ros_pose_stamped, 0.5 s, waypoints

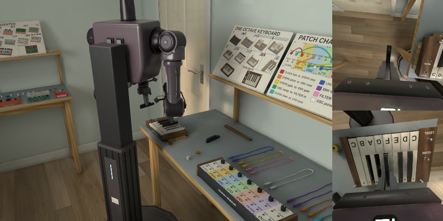R 340 -28 68, 0 0 -100, 52 85 0, 10. L 436 226 107, 12 0 -99, -50 -86 -6, 10. Base. Camera -1081 -955 804, 77 52 -37, 55 -84 -4
right_pose: {position: {x: 0.3396, y: -0.0284, z: 0.0679}, orientation: {x: -0.272, y: -0.962, z: 0.000, w: 0.001}}
right_gripper: {position: 0.0101}
left_pose: {position: {x: 0.4362, y: 0.2260, z: 0.1072}, orientation: {x: -0.964, y: 0.261, z: -0.057, w: 0.015}}
left_gripper: {position: 0.0101}
base: {forward: 0.0000, left: 0.0000, turn_left: 0.000}

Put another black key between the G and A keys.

right_pose: {position: {x: 0.3398, y: -0.0281, z: 0.0567}, orientation: {x: -0.272, y: -0.962, z: -0.001, w: 0.000}}
right_gripper: {position: 0.0000}
left_pose: {position: {x: 0.4360, y: 0.2259, z: 0.1073}, orientation: {x: -0.964, y: 0.261, z: -0.057, w: 0.015}}
left_gripper: {position: 0.0001}
